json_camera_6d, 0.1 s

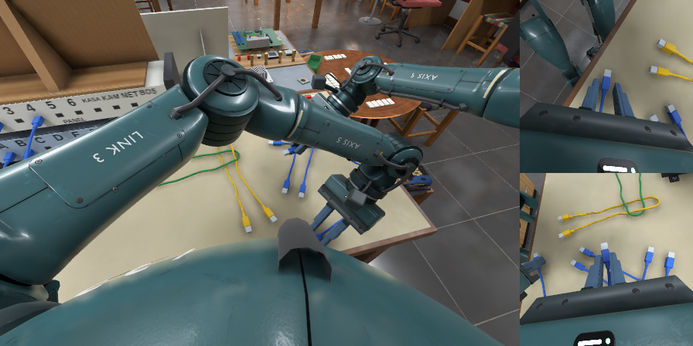R 93 -65 546, -64 65 41, -38 -73 56, 13. L 125 128 468, -48 75 45, -56 -66 51, 25. Base. Head 8 52. Camera 467, 0 -61 -79
{"right": {"position": [0.093, -0.065, 0.546], "rotation": [-0.666, -0.204, -0.718, -0.382, -0.733, 0.563], "gripper": 0.013}, "left": {"position": [0.125, 0.128, 0.468], "rotation": [-0.675, 0.004, -0.737, -0.558, -0.657, 0.507], "gripper": 0.025}, "base": [0.000, 0.000, 0.000], "head": [0.140, 0.908]}

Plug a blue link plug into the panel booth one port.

{"right": {"position": [0.093, -0.064, 0.547], "rotation": [-0.666, -0.203, -0.718, -0.383, -0.733, 0.563], "gripper": 0.000}, "left": {"position": [0.124, 0.131, 0.471], "rotation": [-0.676, 0.006, -0.737, -0.559, -0.656, 0.507], "gripper": 0.025}, "base": [0.000, 0.000, 0.000], "head": [0.140, 0.908]}
